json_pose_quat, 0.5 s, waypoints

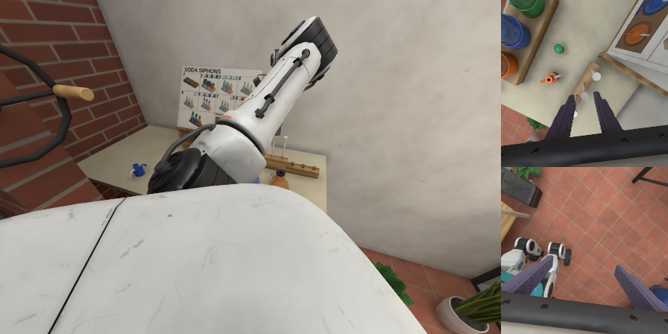R 264 -352 298, 0 0 -100, 0 -100 0, 128. L 318 725 204, 1 0 -100, -15 99 0, 38. Base. Head 79 38. Camera 86 85 532, 15 77 -62, 98 -19 0
{"right": {"position": [0.264, -0.352, 0.298], "rotation": [0.000, -1.000, 0.000, 0.000], "gripper": 0.128}, "left": {"position": [0.318, 0.725, 0.204], "rotation": [0.003, -0.077, 0.997, 0.000], "gripper": 0.038}, "base": [0.000, 0.000, 0.000], "head": [1.380, 0.669]}

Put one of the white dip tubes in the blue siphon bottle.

{"right": {"position": [0.264, -0.351, 0.299]}, "left": {"position": [0.318, 0.725, 0.186], "rotation": [-0.001, -0.081, 0.997, 0.002], "gripper": 0.007}, "base": [0.001, 0.000, 0.000]}
